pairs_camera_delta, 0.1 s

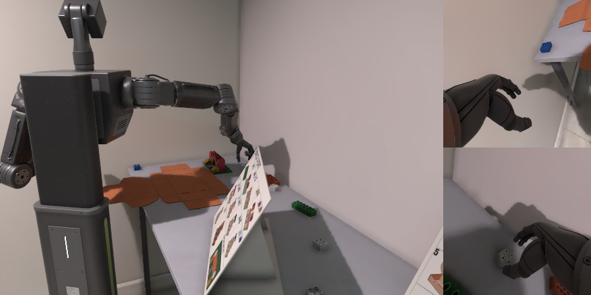R 115 59 1696, 0 96 27, 91 -12 41, 48, tips 13 9 104, 20 69 105, 5 70 105, -8 34 55, -18 33 50. L -610 80 1575, 0 96 27, -16 27 -95, 49, tips 13 -8 104, 20 -70 106, 5 -70 105, -8 -34 55, -18 -33 50. Base. Camera 570, 0 -96 -27

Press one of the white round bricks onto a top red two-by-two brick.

R: position x=+1 y=+4 z=+1 rotation rx=+0.1 ry=+0.1 rz=-0.1 grip=+1 thumb thumb_x=+0 thumb_y=+0 thumb_z=+0 index index_x=+0 index_y=+1 index_z=+0 ring ring_x=+0 ring_y=+0 ring_z=+0 little little_x=+1 little_y=+0 little_z=-1 | L: position x=+0 y=+0 z=+0 rotation rx=+0.0 ry=+0.0 rz=-0.1 grip=+1 thumb thumb_x=+0 thumb_y=+0 thumb_z=+0 index index_x=-1 index_y=+0 index_z=+0 middle middle_x=+0 middle_y=+0 middle_z=+0 little little_x=+0 little_y=+0 little_z=+0 | base forward=+0 left=+0 turn_left=+0.0
